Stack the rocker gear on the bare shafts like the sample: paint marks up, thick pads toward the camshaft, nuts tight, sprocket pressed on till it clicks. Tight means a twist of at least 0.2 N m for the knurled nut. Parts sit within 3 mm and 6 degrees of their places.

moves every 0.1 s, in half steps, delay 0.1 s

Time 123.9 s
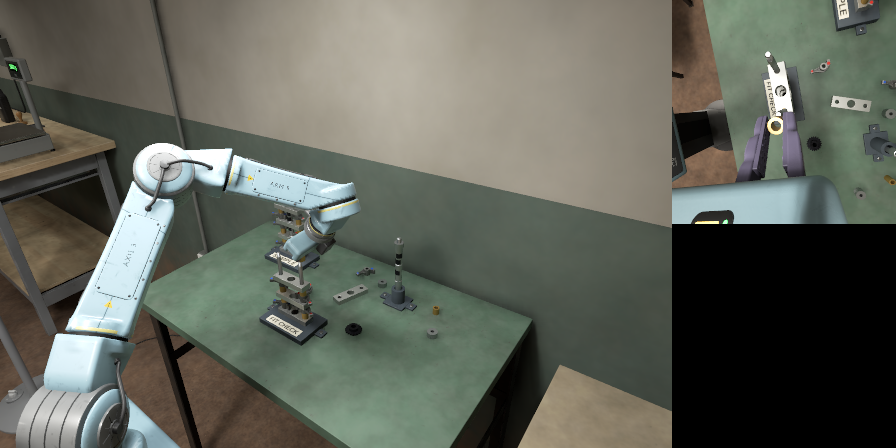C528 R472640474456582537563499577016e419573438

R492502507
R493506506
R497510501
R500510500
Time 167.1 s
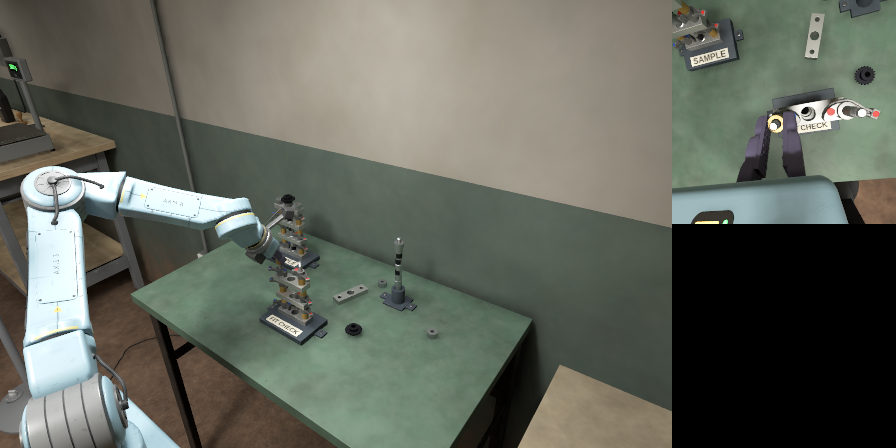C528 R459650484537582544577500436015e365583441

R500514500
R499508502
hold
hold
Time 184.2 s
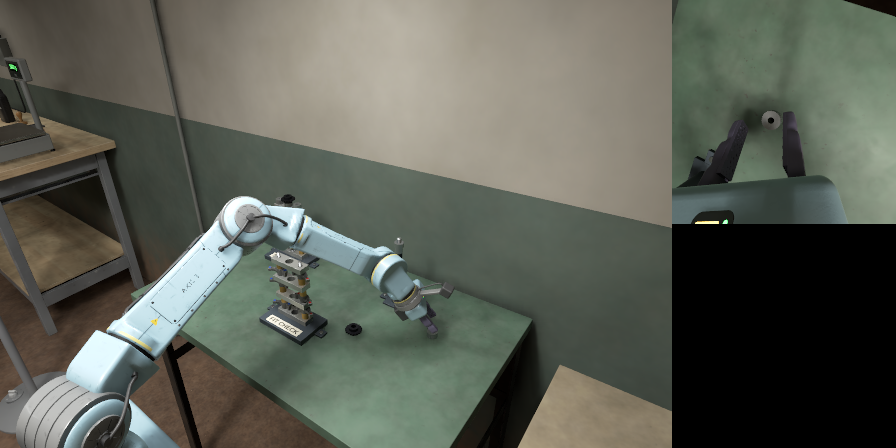C528 R548683454557582493488500401043e449602442

hold
hold
hold
R502510505500500500494
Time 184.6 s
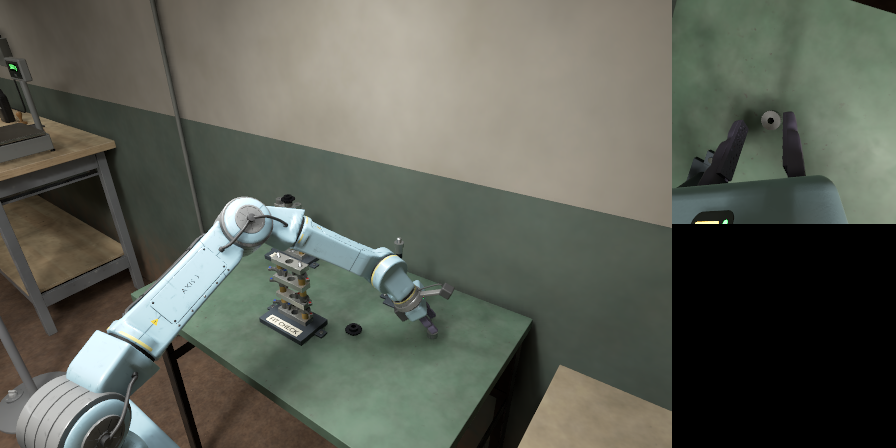C528 R548683454557582494488500401043e449602442

R503522508
R501528507
R501526503
R500520500
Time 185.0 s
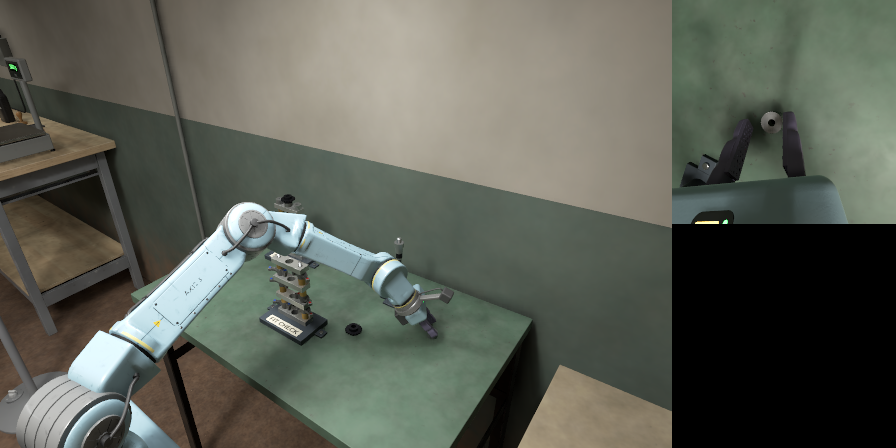C528 R549688455557582494488500401037e450606444

R500516500
hold
R500502500
hold
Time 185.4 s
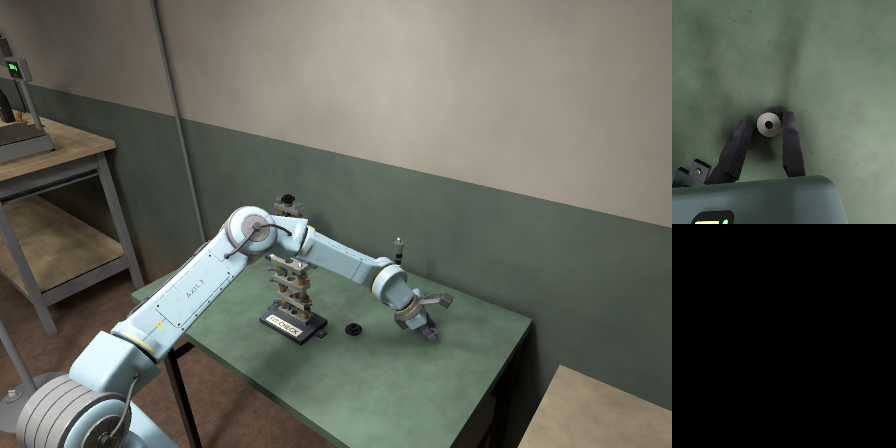C528 R549691455557582494488500401037e450608444

hold
R500500500500500500463
hold
hold
hold
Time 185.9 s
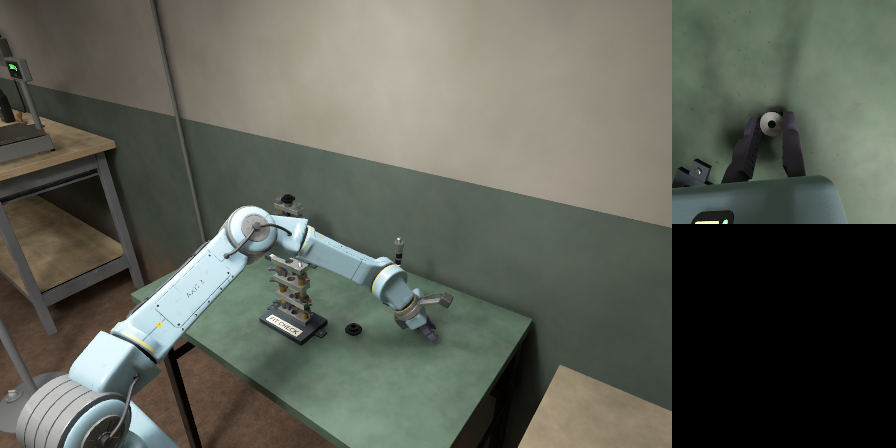C528 R549691455557582494488500401025e450607444

hold
hold
R500498500
R498480499
R493458501
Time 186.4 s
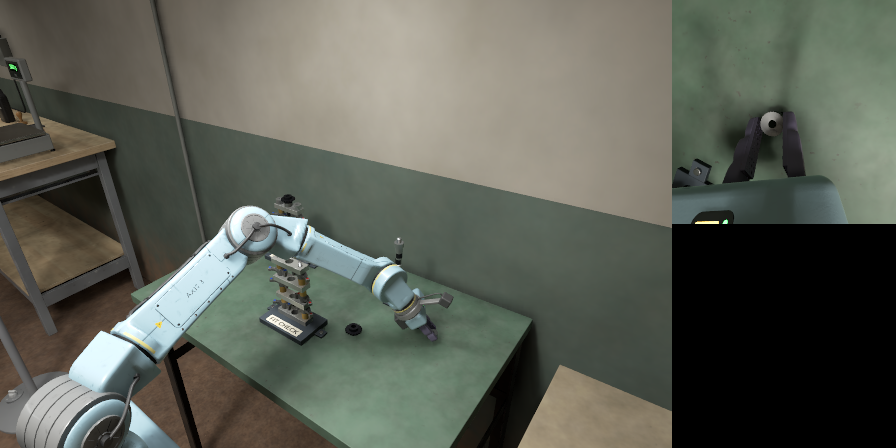C528 R548690455557582493488500401025e450606444

R469440505500498500500
R443430513
R422430516500496500500
R410436517498494499500
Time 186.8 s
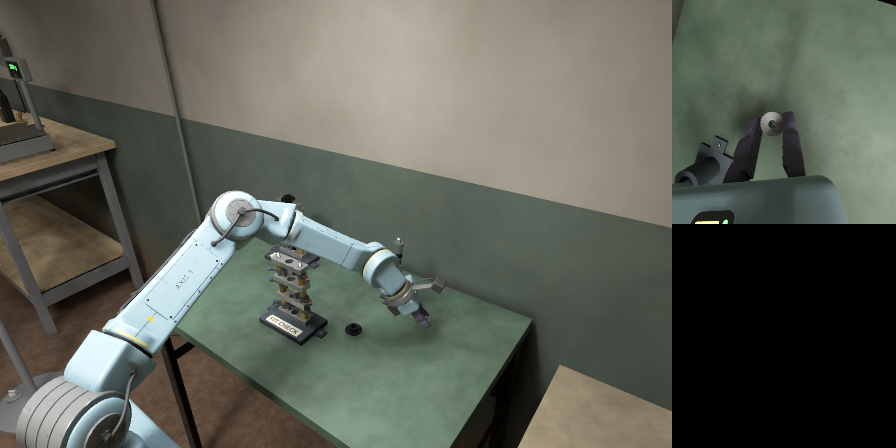C528 R540677457557582495490501401025e438593444

R406440518498492499500
R402442520499492502500
R400444519499492502500
R400444519500490500500
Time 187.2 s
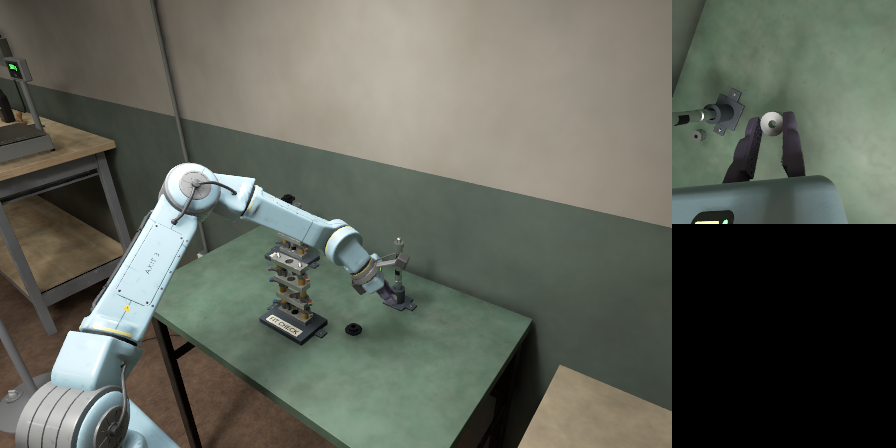C528 R519663461557582498496500400025e418580443

R402442520500490500500
R403442519497492501500
R402444520497492501500
R401442522500492500500
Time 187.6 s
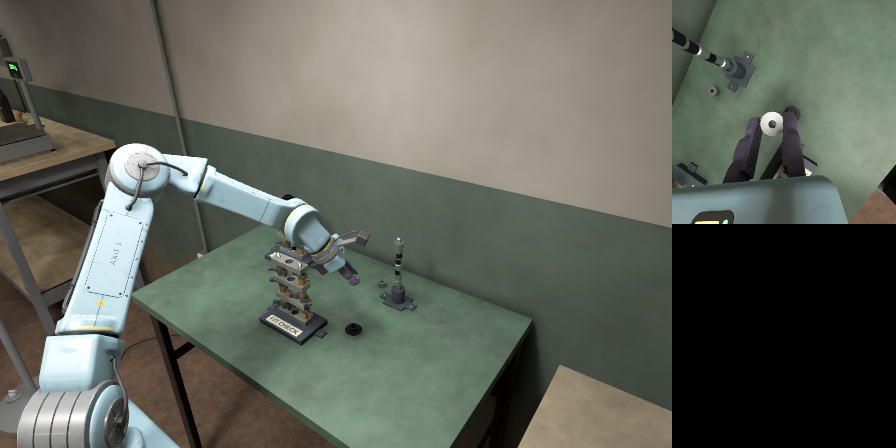C528 R498651465557582502503500400025e398570439

R403444519500492500500
R406450518498494499500e405490476
R415460517498496499500e414500482
R426476516e432502484
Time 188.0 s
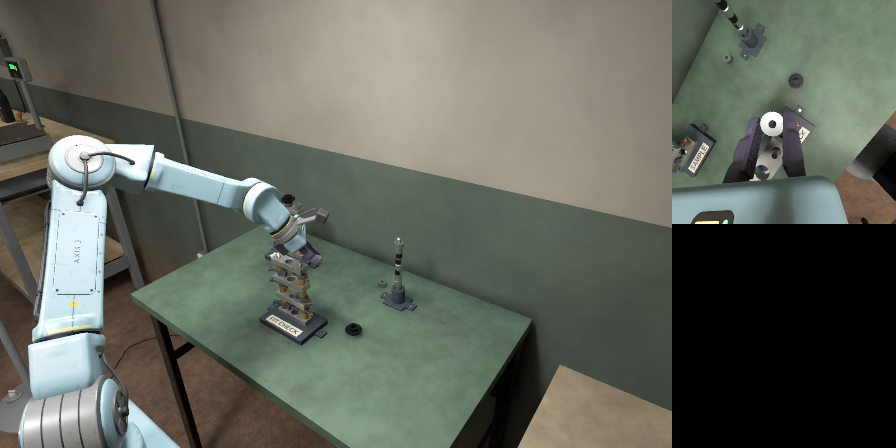C528 R477639469557582505509500400025e378566433

R451496510e458506491
R473512505e478510501
R489514504e491506505
Re496502503
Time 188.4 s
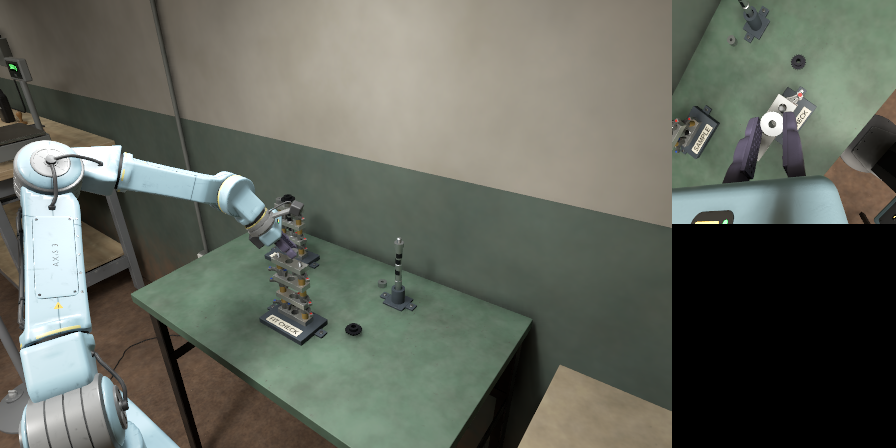C528 R468639471557582505509500400025e372568432

hold
R500500500
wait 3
R505500498
R509500495
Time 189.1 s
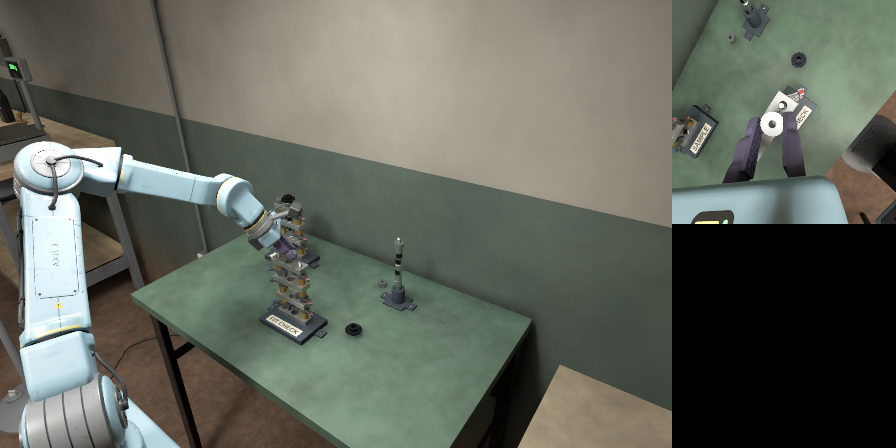C528 R468639472557582505509500400025e372568432

R511500496
R508500497
R511500496
R511500496
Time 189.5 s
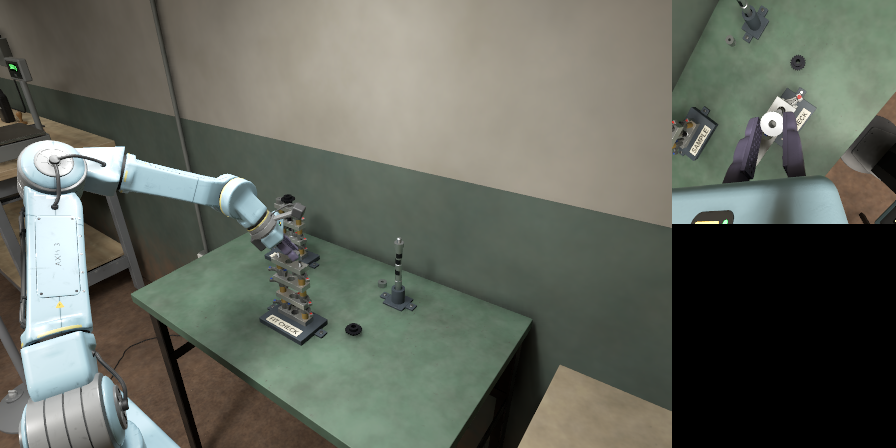C528 R470639471557582505509499400025e374567432

R509500495
R506502496
R506504496
R505508498
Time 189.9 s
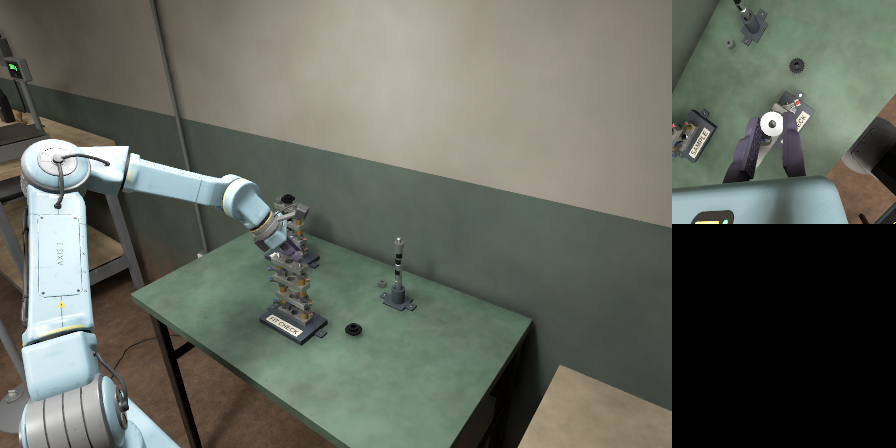C528 R472640470557582505509500400025e375567433

R503510499
R500510500
R500510500
R500510500
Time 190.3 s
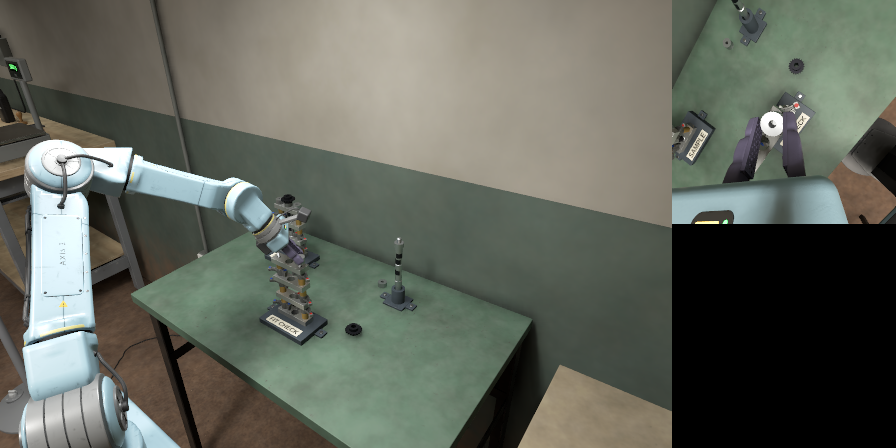C528 R472642470557582505509499400025e376568434

R500510500
R500506500
hold
hold
R501504498499496502510
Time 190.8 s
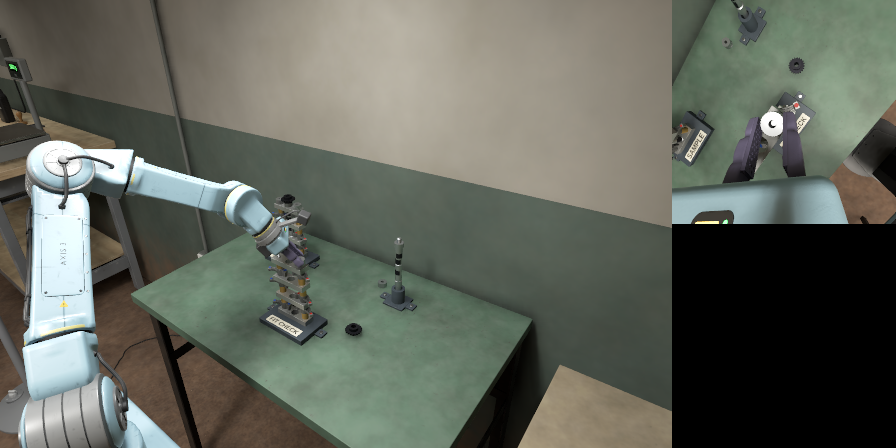C528 R472643470558582505509500400024e376568434

R502502496500490504508
R505500498497470516500
R506498501491448529500
R508496502487438536500e604446452
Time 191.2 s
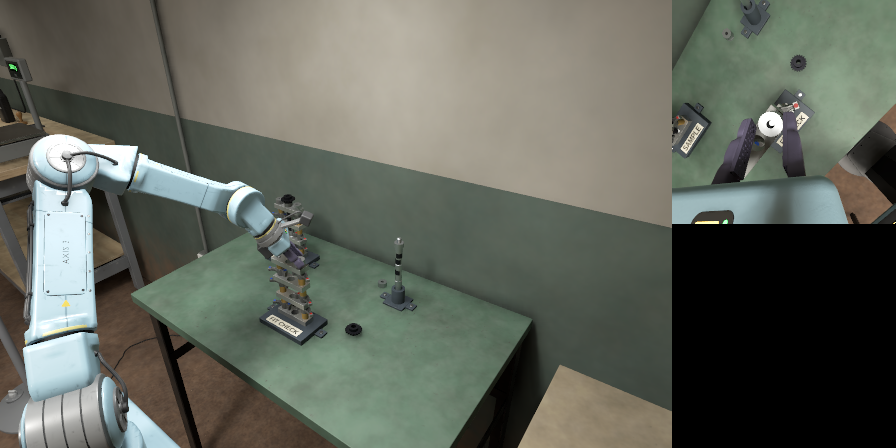C528 R473644469549586512525499403033e388558427

R504498506480430537500e592476477
R502502510473422538500
R506502507466416539500
R506502507461412532500
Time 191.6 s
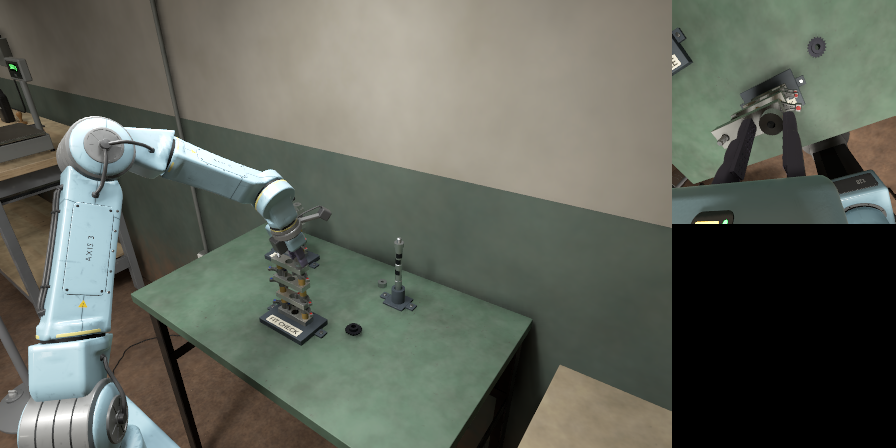C528 R474644470515598513572498430033e408556424

R504502511473404516500
R503500512489394504500
R501498512498390499500
R498500514498388499500
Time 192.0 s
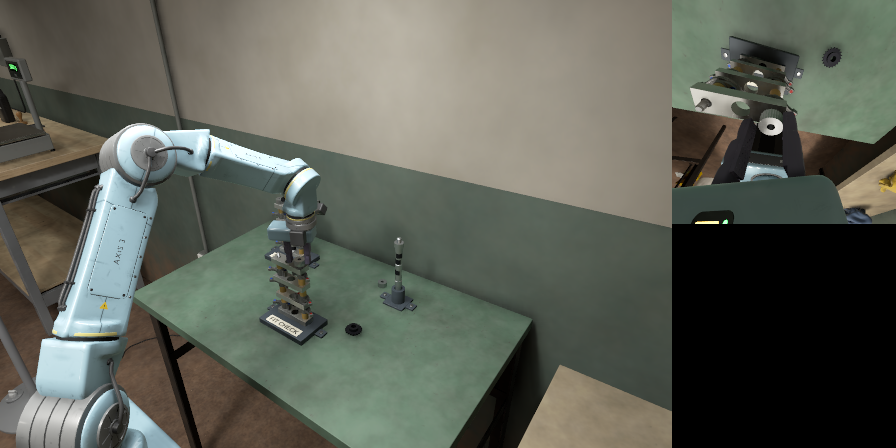C528 R475644473500600500600500498033e417559425

R496502514498386499500
R492500512501384498500
R490498511501386498500
R487498509501386498500
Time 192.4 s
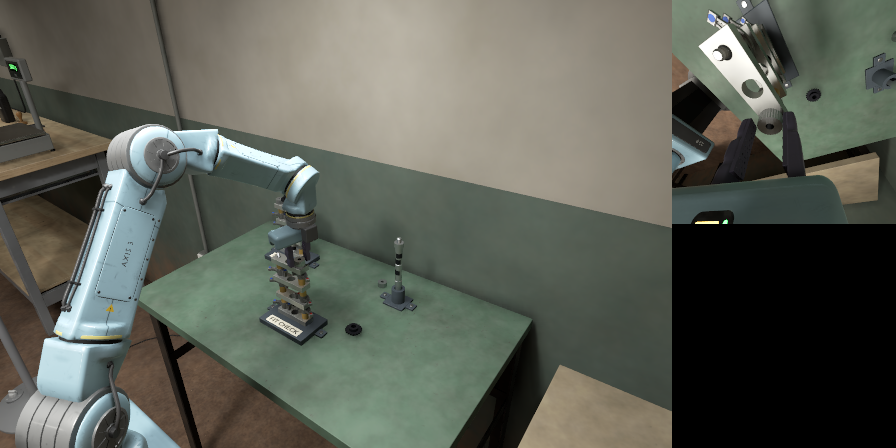C528 R473644475500600500566500575033e422558422

R486500507500386500500
R486500502499388497500
R486500498499388497500
R485500495501386498500
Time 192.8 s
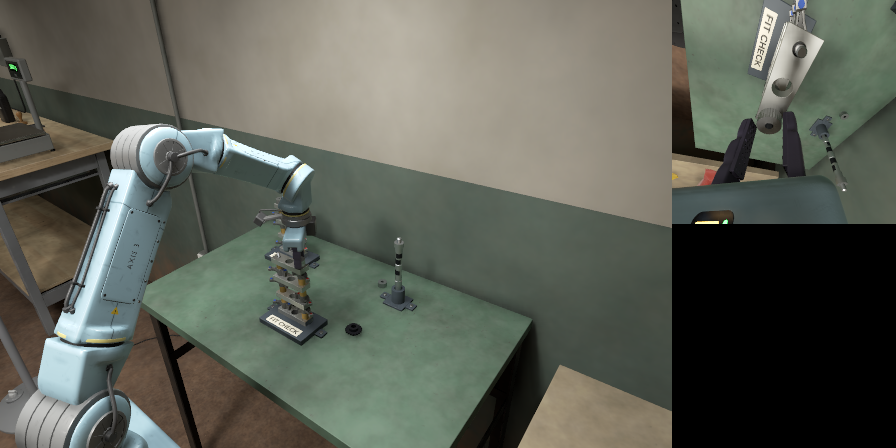C528 R471644477500600500486500599033e425556418

R488500492501388498500
R489500490499392497500
R492500494500428500500
R497500496500472500500
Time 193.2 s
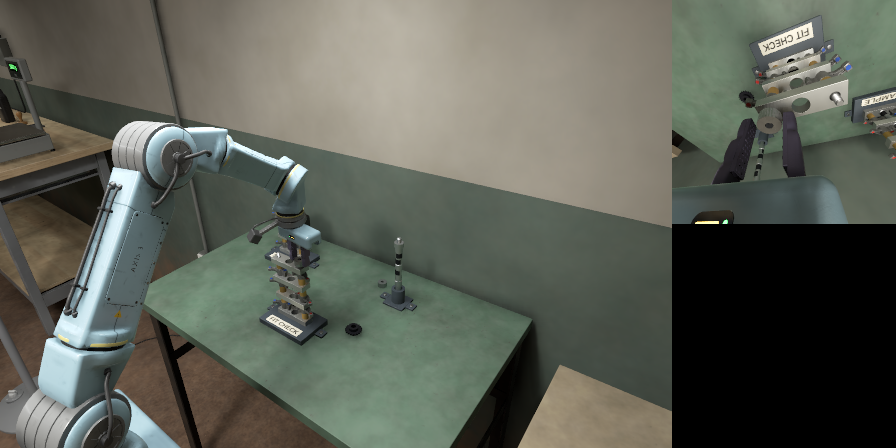C528 R468644475500600500419500558033e429554414

R500500500
hold
R500500500500502500467
R503502499500504500500
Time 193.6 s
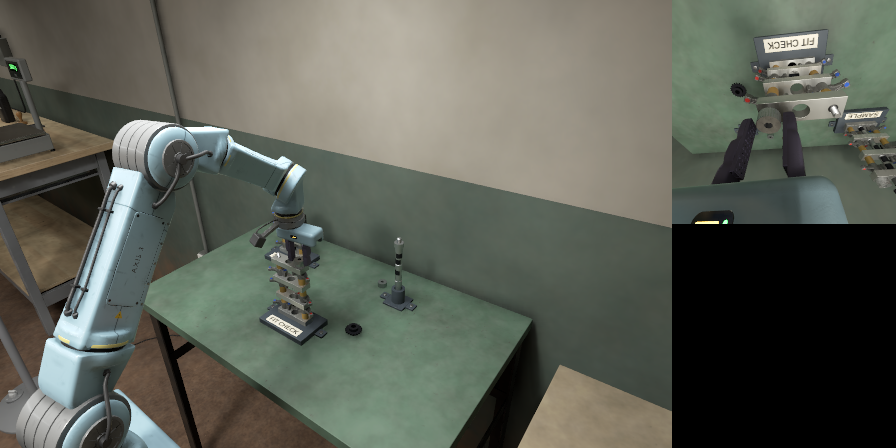C528 R468644475500600500416500554033e428554414

R505502498500510500500
R504502502501542503500
R506504507499582502500
R508504506499604502500
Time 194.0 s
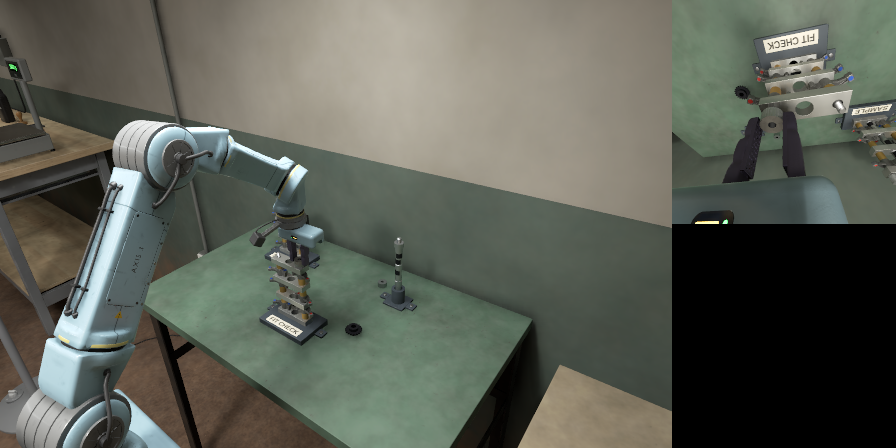C528 R469644475500600500430500572025e427555416

R510504507501610503500
R510504502501612503500
R511504501501612503500
R510504498501612503500
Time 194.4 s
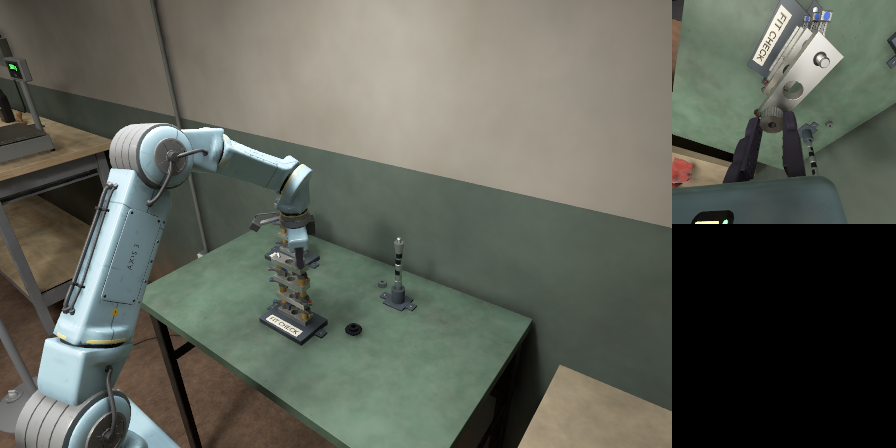C528 R471644476500600500505500600024e423557420

R511504496501610503500
R509504495499612502500
R508504493499612502500
R504504491502612501500
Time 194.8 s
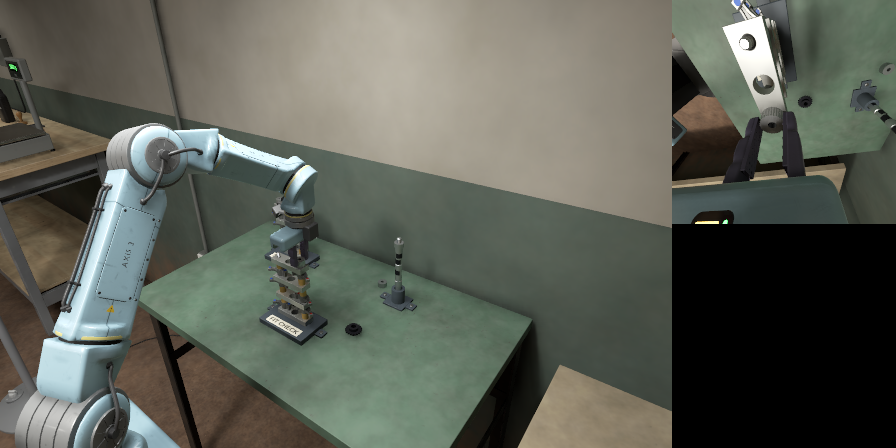C528 R473644474500600499578501563024e419558424

R502504490502610501500
R501504489501610503500
R499504488499612502500
R496504489499610502500
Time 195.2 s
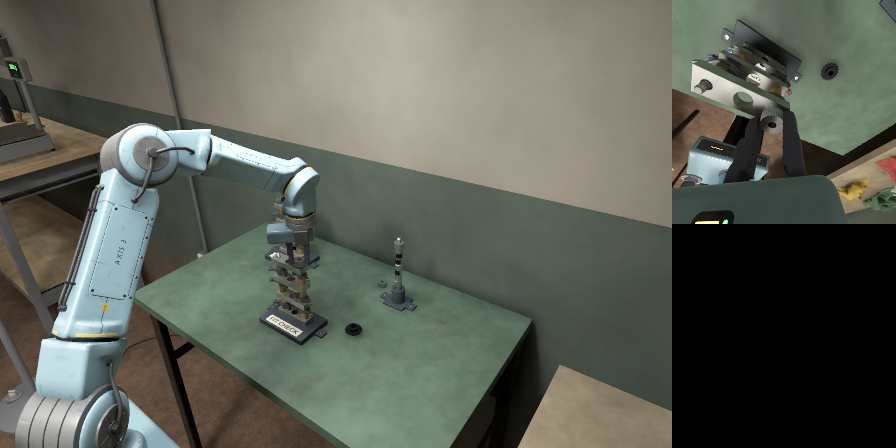C528 R474644472500600500599500484024e414560427

R493504490501610503500
R493504492501608503500
R490504493499608502500
R488504497499608502500
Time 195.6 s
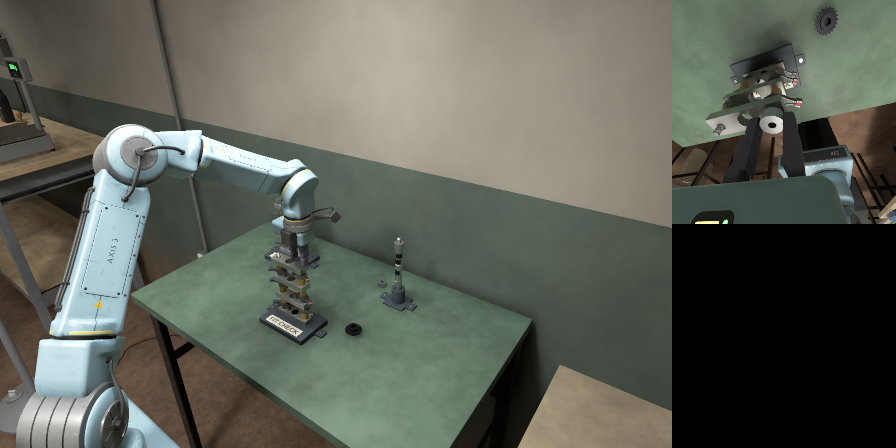C528 R473644470500600500556500417024e409561429

R487504499501608503500
R488504501501604503500e470518521
R489504504499602502500e469522523
R489504504499600502500e475520519
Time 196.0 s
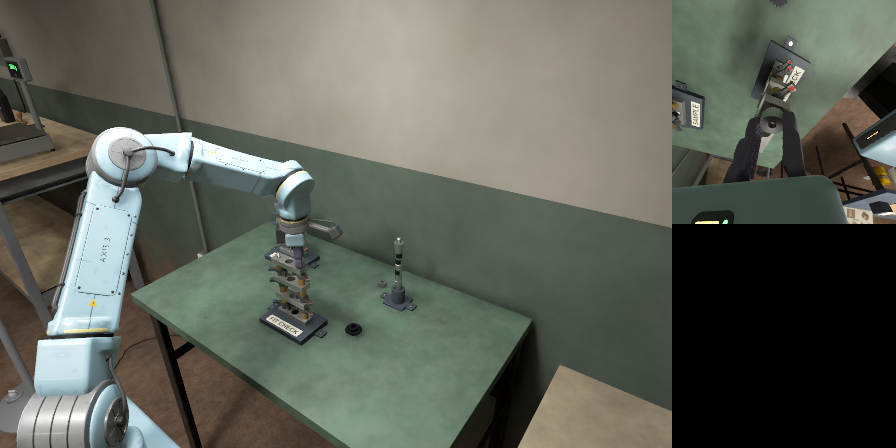C528 R470644470500600500480500402024e403564433

R490504507499600502500
R492504507499600502500
R493506510499598502500
R495506511499596502500
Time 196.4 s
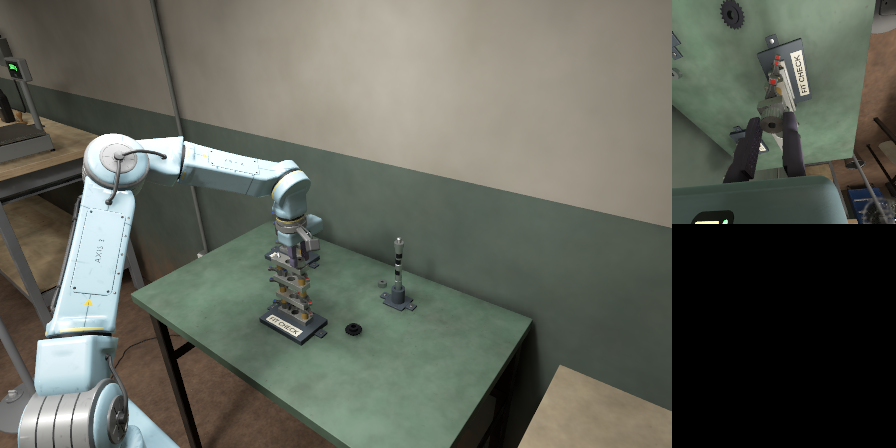C528 R469644471500600500418500442024e398568437

R497506512499598502500
R499506511501596503500e481536531
R501506512501596503500e472560546
R502506510499596502500e475568548
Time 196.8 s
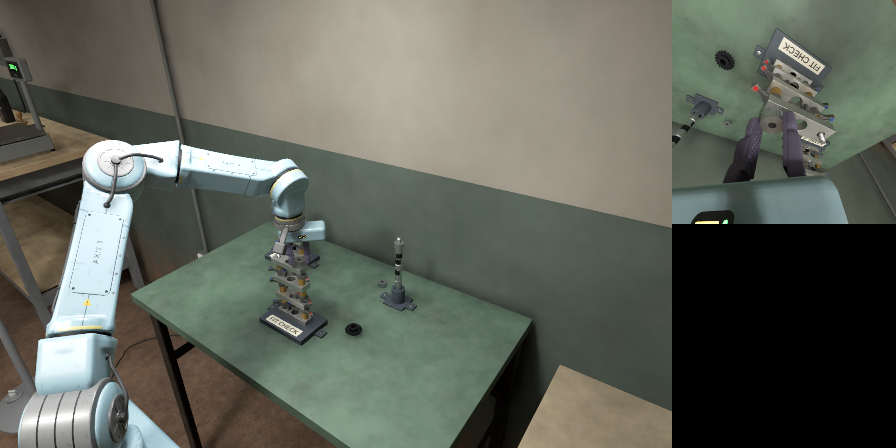C528 R468644473500600500401500512024e394575443

R502506510499580502500e488546530
R502506505499544502500
hold
hold
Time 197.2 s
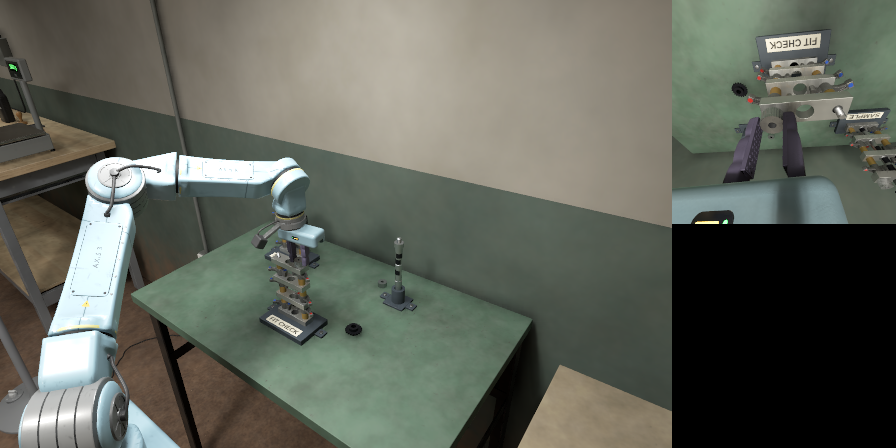C528 R468644474500600500417500555024e392581447

R496506503500498500510
R495504502500488500509
R495502497500456500500
R495498491500424500500
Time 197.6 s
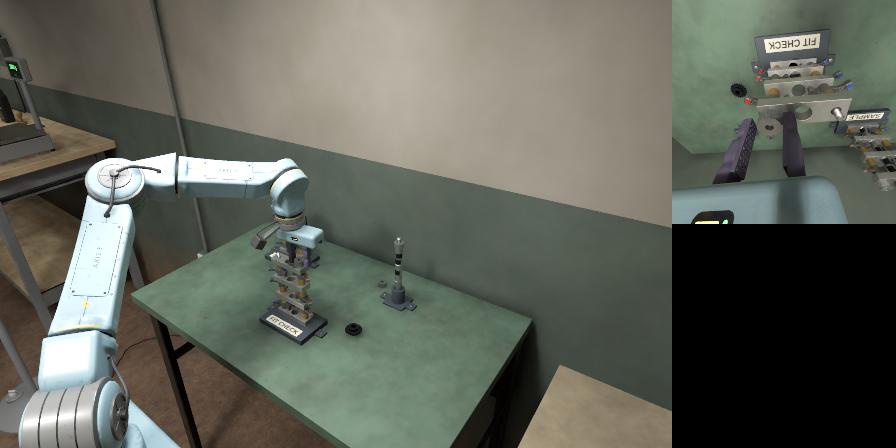C528 R468644475500600500412500548034e392581446

R497498488500410500500
R500500487500408500500e511464476
R501500487501406498500e514462475
R505498489501406498500
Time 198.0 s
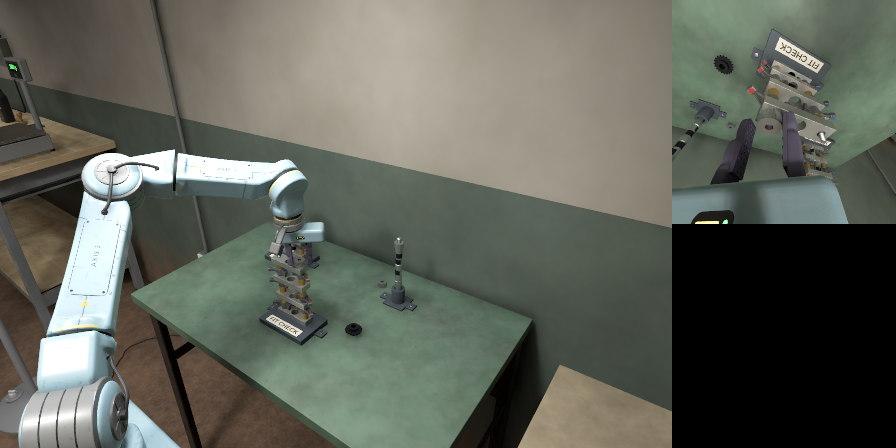C528 R467644472499600500402499483034e393575442

R505500489499406497500
R510500489501402498500
R509500491501402498500
R511500494501404498500
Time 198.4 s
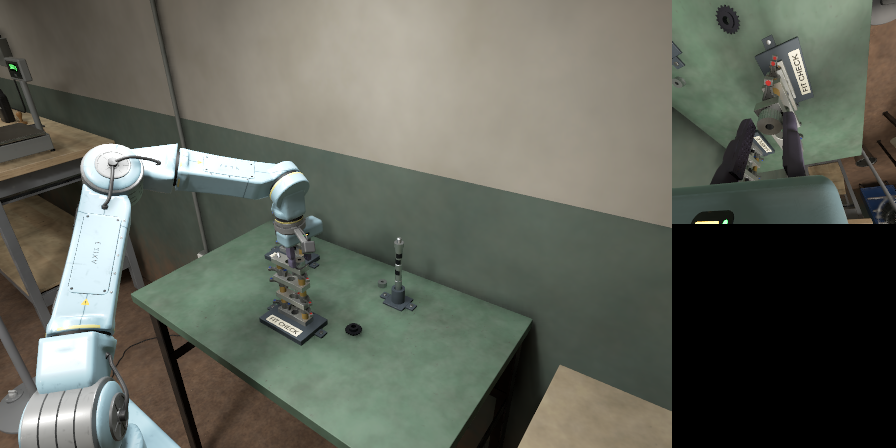C528 R469644470500600500438500422034e396571440

R511500496501402498500
R512498497501402498500
R513500500498400499500e518496495
R514500502498400499500
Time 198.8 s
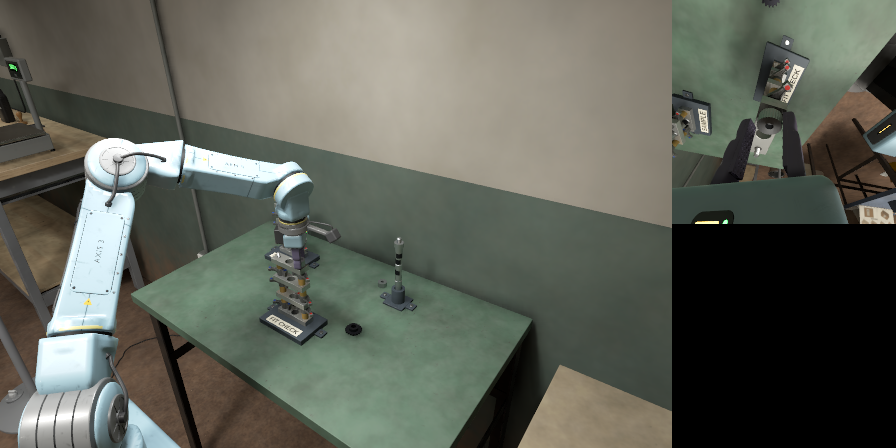C528 R471644469500600500507500400034e400569438

R513500506501400498500
R512498508503398499500
R509500509501396498500
R507500512499394497500
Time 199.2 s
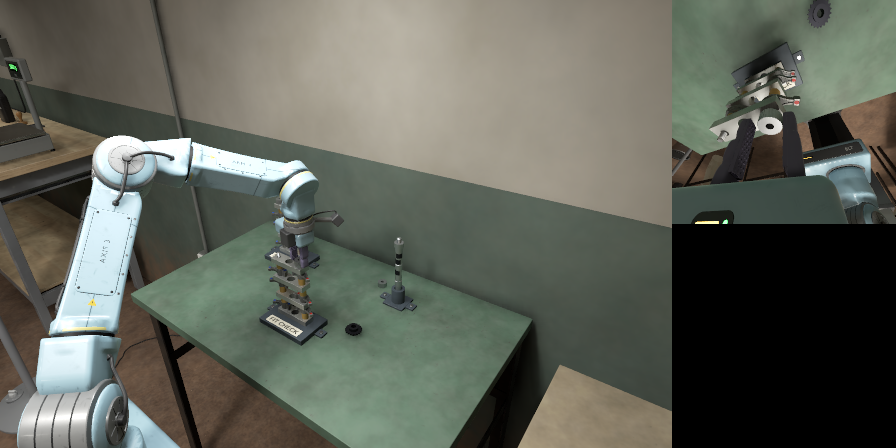C528 R474644470500600500575500433034e404567436

R505500513498394499500
R503500512500396500500
R500500513501396498500
R496498514501394498500e511494492
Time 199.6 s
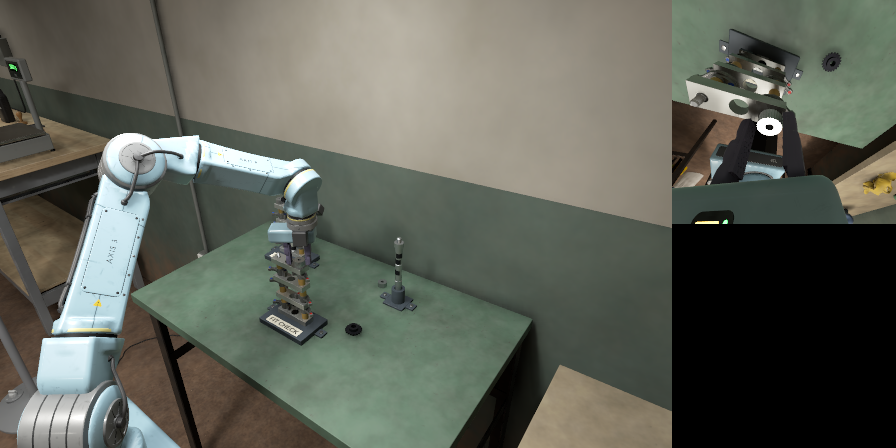C528 R475644473500600500600500507034e409565434

R494500513500394500500
R492500512501394498500
R491500509501394498500
R486500507499394497500
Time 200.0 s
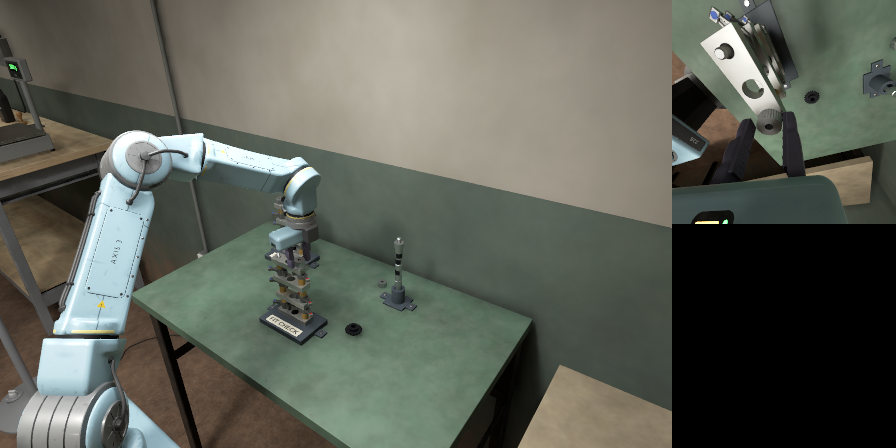C528 R473644476500600501564500577034e411563431

R487500505499394497500
R486498502501394498500
R487498499501394498500
R486500496499394497500
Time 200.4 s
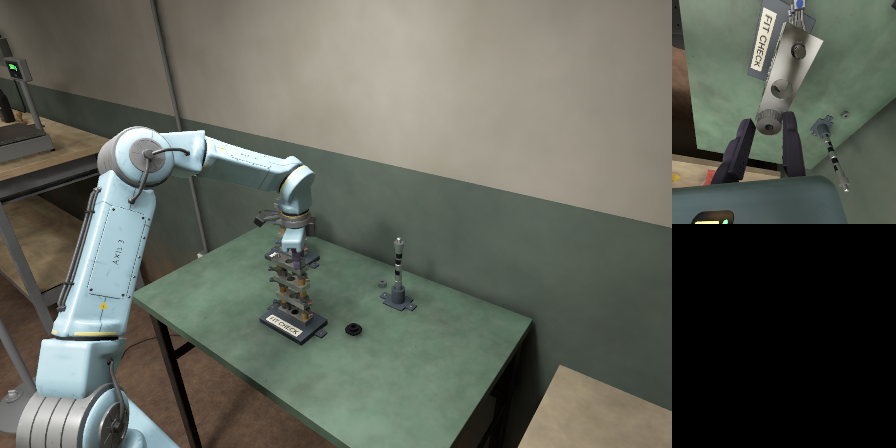C528 R471644476500600501488499599034e414560427

R488500497499408497500
R493500497500448500500
R498500499500484500500
R500500500
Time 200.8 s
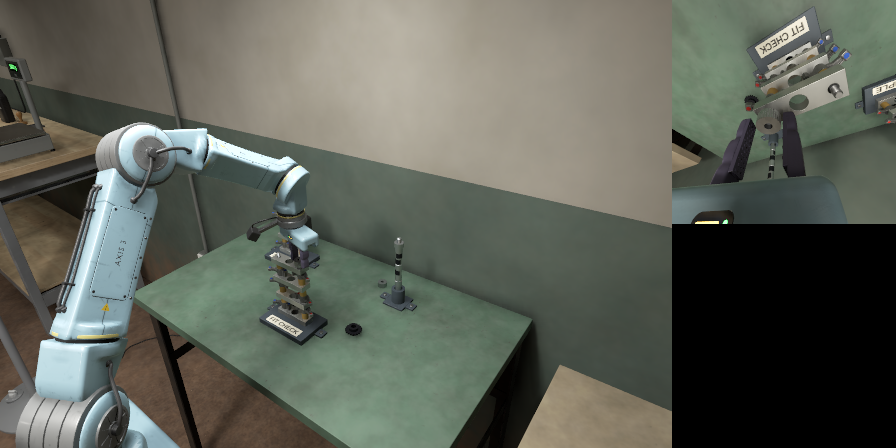C528 R469644476500600500439500579034e416558424

hold
R501500498500502500467
R502500496500504500500
R504500497500520500500
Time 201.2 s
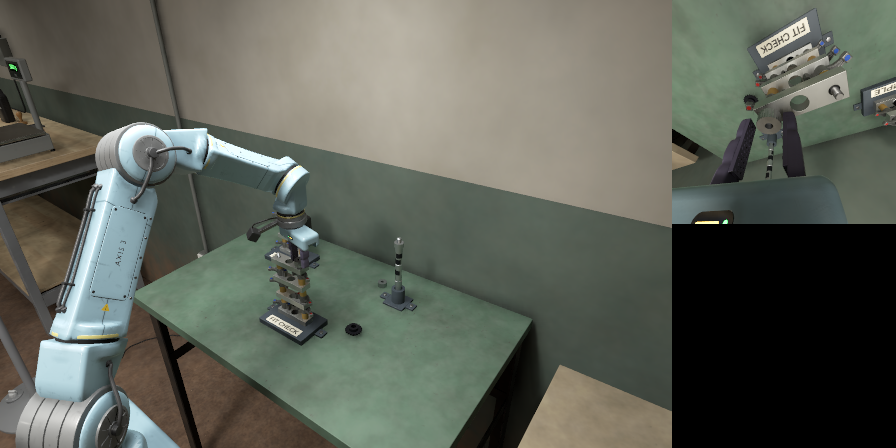C528 R469644476500600500440500580030e416558424

R506500501499558502500
R509500504499592502500e484516524
R510500502501604503500e482516525
R511500501502606501500
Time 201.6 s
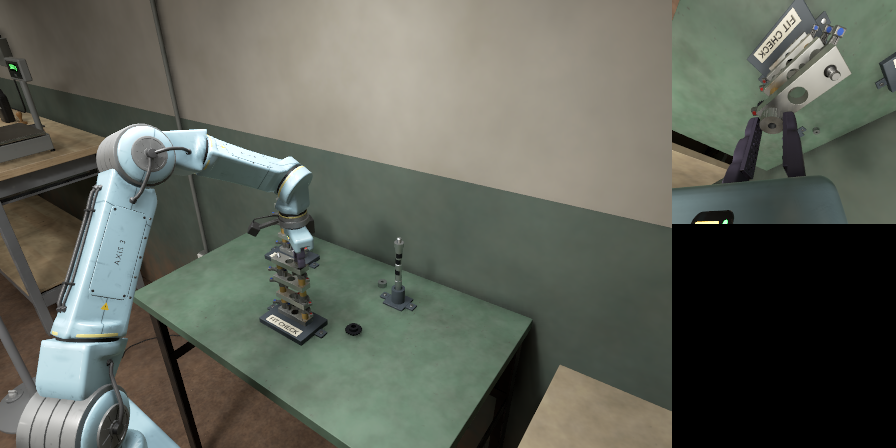C528 R471644476500600500485500599025e413560428

R510500498499606502500
R511502496501606503500
R510502493502606501500
R508502493500608500500
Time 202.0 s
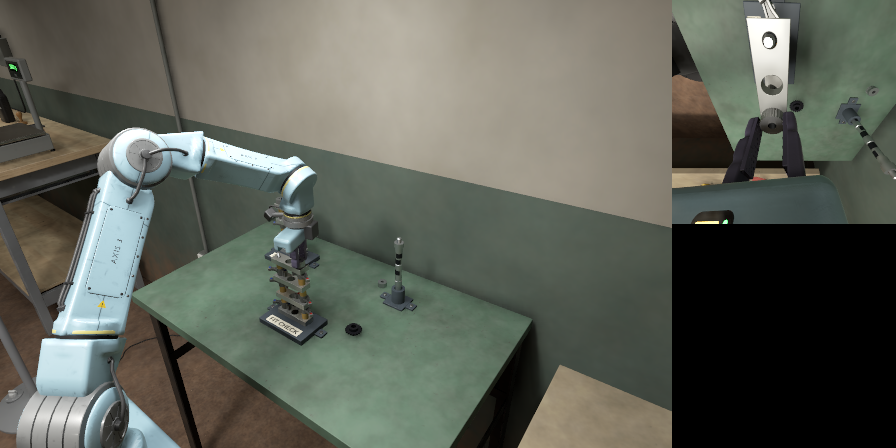C528 R473644475500600500561500579025e410563431

R504502491499606502500
R502502490501606503500
R501502489501606503500
R499502488499604502500e480514515
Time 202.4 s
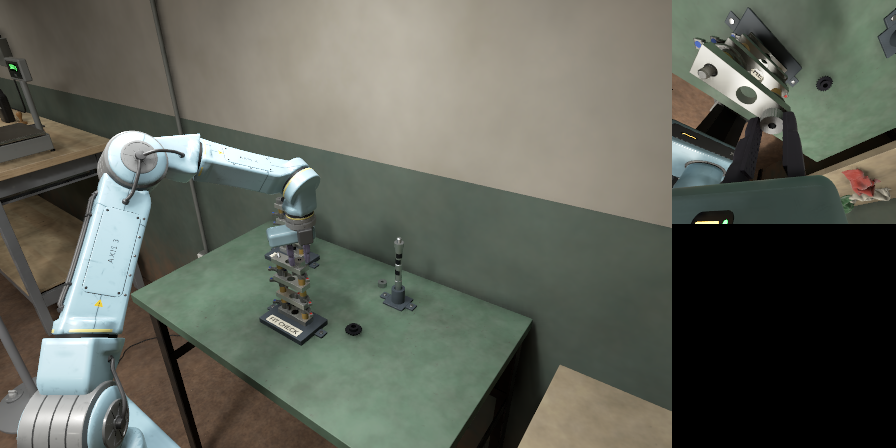C528 R474644473500600500599500510025e407565434

R496502489499604502500e477514516
R493502490499606502500
R493502490499604502500e477516516
R490502493501604503500e474518517
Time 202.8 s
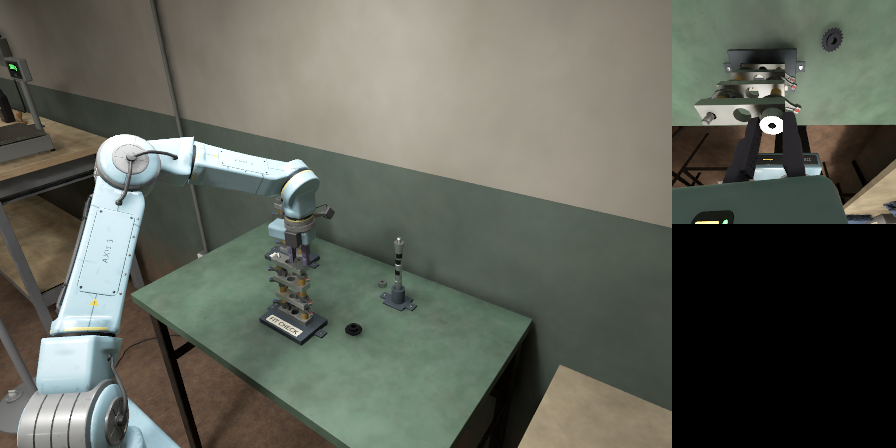C528 R473644471500600500577500436025e402569437

R489502495501602503500
R488502497499602502500
R489502499499600502500
R488502501501598503500
